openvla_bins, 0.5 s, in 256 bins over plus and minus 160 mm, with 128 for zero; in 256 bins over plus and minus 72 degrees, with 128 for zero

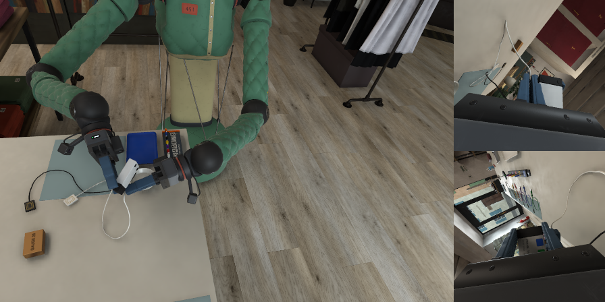R -261 81 667, 39 89 -23, -18 32 93, 50. L -240 95 714, -90 37 -24, 13 -30 -95, 4. Camera 726, 12 -69 -71

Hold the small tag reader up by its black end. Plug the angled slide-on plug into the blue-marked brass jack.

128 128 128 128 128 128 92 126 132 134 127 125 129 0
